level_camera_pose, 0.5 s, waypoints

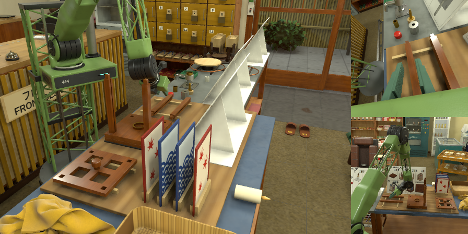R -53 481 1243, 27 68 68, 93 0 -37, 29. Base. Camera 566, 0 43 90, 100 -1 0
R487620561527568568593500463029 B500500500

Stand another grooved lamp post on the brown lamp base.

R487635561
